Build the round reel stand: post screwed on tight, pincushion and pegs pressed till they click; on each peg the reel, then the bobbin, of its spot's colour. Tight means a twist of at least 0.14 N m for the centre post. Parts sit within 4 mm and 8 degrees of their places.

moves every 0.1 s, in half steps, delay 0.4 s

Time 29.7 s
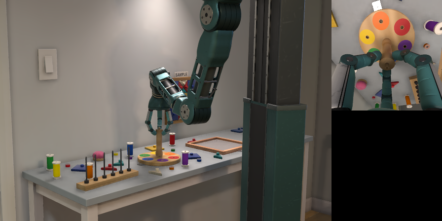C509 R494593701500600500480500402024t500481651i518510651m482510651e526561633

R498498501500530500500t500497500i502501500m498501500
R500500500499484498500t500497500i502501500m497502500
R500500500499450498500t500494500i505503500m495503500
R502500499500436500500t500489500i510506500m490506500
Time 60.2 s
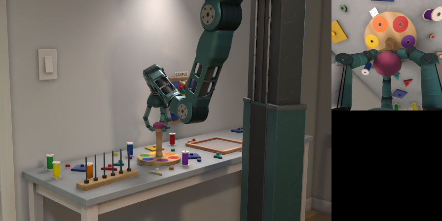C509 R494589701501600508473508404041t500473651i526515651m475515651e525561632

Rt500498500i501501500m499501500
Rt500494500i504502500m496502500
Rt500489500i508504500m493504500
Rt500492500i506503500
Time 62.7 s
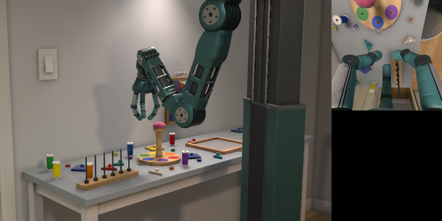C509 R478573667499600504530504405022t500481652i517510651m484509652e523563621

R480540462497462500500t500493504i507504505m492505505
R487534475497468500500
R491528484497474500500
R494520492498480501500i502501501
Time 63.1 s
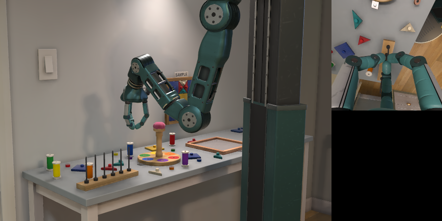C509 R470582652500600502556501417000t500492648i506504647m494503647e528565614

R499516496498488501500
R502510499
R500504500500498500500
hold
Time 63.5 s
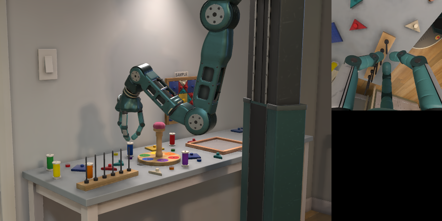C509 R468588647500600500573500432015t500484652i513508652m486508652e532566612

hold
R499510498
R499522498501500502500
R502532499
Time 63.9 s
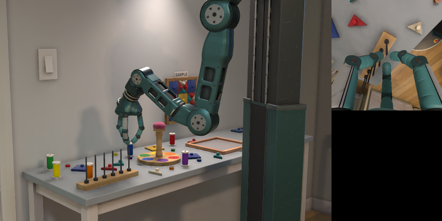C509 R468590646500600499576499435015t500484653i514508652m486508653e533566612

R502534499
R500530500
R498522501t500503500i498499500m503499500
R500514500t500505500i496498500m504497500
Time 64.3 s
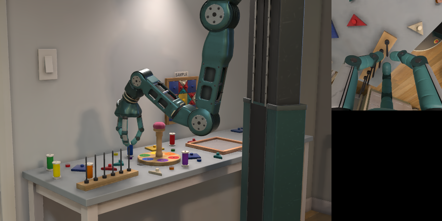C509 R468593646500600500576500435015t500484653i514508652m486508653e535567611

Rt500505500i496497500m505497500
Rt500505500i496497500m505497500
Rt500505500i495497500m505497500
Rt500505500i495497500m505497500
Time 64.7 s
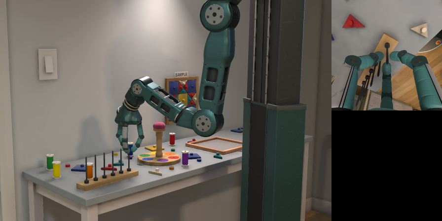C509 R468599646500600500576500435013t500486653i513508653m487507653e537567610

Rt500502499i497498498m503498498
Rt500506496i492496494m508495494
Rt500510494i487493491m513492491
Rt500511494i486492491m514492491
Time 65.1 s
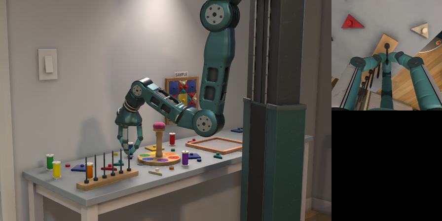C509 R468600646500600500576500435003t500491653i509505653m492505654e537567610

R500490500
R500476500500502500500
R502462503500508500500
R509456509500516500500
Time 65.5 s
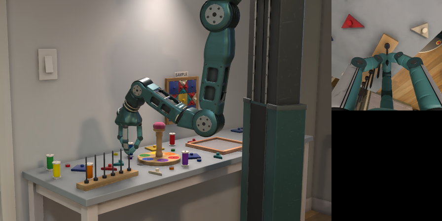C509 R468600646500600500576500435000t500492652i508505652m493504652e537567610

R517450517500526500500
R526448526500534500500
R536452536500538500500
R541458544499540498500
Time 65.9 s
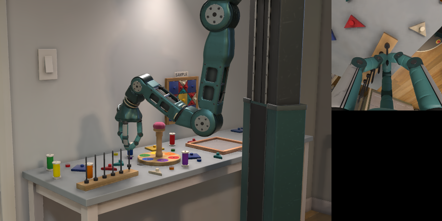C509 R468594647499600500573501432000t500493652i508505652m493504652e534567611

R547464552500538497500
R549466558502538499500
R555472564500538500500
R557478570500538500500
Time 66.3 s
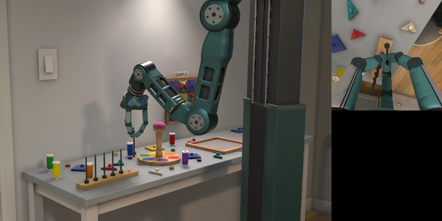C509 R474583653499600500553501415000t500493652i508505652m493504652e530566614

R561486575500538497500
R560490577500538497500
R558496581502538499500
R555504584502538499500
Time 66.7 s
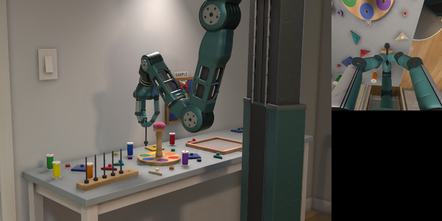C509 R486576666499600500527500404000t500493652i508505652m493504652e528565620

R551512582502538499500
R545516581502538499500
R535522576502538499500
R524530571502538499500
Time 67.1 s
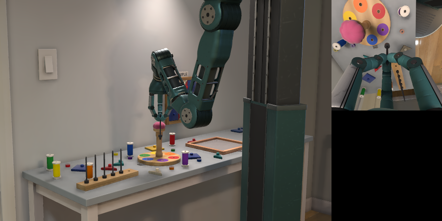C509 R499575683499600500498500400000t500493652i508505652m493504652e528563629

R511540563503538500500
R500544552503538500500
R488548538500532500500
R483550524500526500500
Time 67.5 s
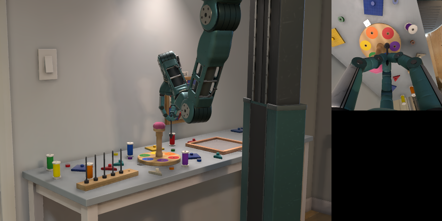C509 R508579701500600500470500405000t500493652i508505652m493504652e528560638

R485544513502516499500
R491532504503508500500
R496516501
hold
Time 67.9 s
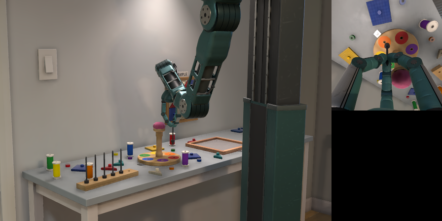C509 R507589711499600500446499416000t500493652i508505652m493504652e526557642

R500500500500500500500
hold
hold
R500506497
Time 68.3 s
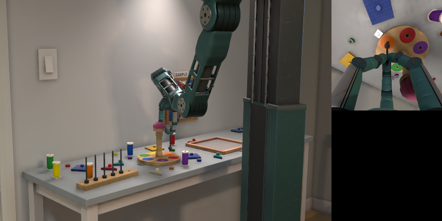C509 R505595712499600501441500419000t500493652i508505652m493504652e525557642

R500512497
R500516497
R500518497
R500518500
R500518500
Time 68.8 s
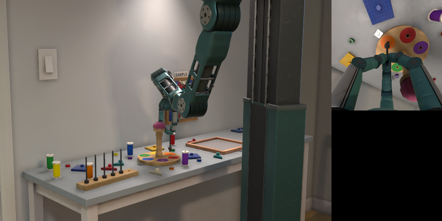C509 R505596712500600501441500419000t500493652i508505652m493504652e525557641

R502514499497500500500
R500512497
hold
hold
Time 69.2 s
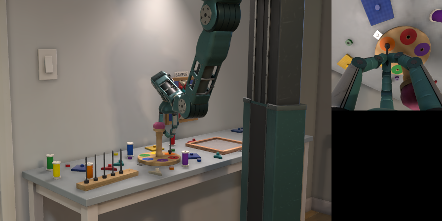C509 R505599712499600501441501419000t500493652i508505652m493504652e526558641

R500506497t500507496i490494494m510495494
R500500497t500502499i496498498m504498498
Rt500499500i501500500m499500500
R500500500t500499500
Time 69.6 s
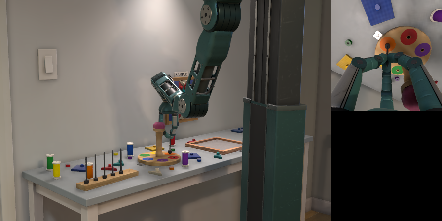C509 R505599712499600501441500419000t500493652i508505652m493504652e526558641

R502498499t500498500i501501500m499501500
R502494499t500498500i502501500m498501500
R500486500t500496500i504502500m496502500
R500478500i503501500
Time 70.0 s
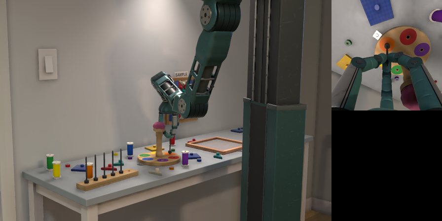C509 R505599712500600500441500419002t500491652i509505652m492505652e525558641

R500476500t500497500i501501500
R500476500t500503500i498499500m503498500
R500482500t500505500i496498500m504497500
R500490500i496498500m505497500
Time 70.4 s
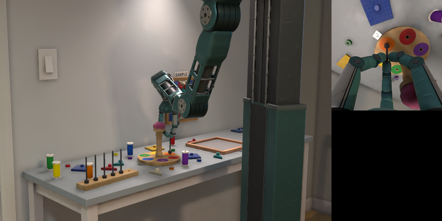C509 R505597712500600500441500419009t500488652i512507652m489506652e525557642

R500498500t500505500i496498500m505497500
R500504500t500505500i496498500m505497500
R500510500i496497500
R500514500t500503498i497498498m505497497
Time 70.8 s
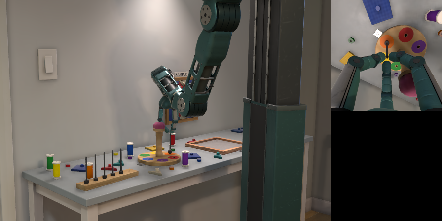C509 R505592712500600500441500419005t500490652i510506652m491505653e525557643

R500516500t500507496i492495495m510494494
R500522497t500512493i484491489m516491489
R500526497499500498500t500517490i479488485m521488484
R500530497t500516491m520488486
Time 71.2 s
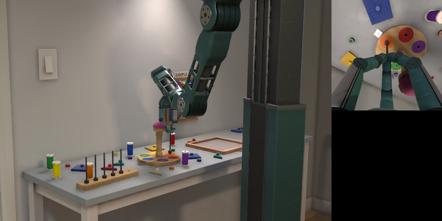C509 R505593712500600500441500419000t500494653i507504653m494503654e525557642

Rt500516491m520488486
hold
R500522497
hold
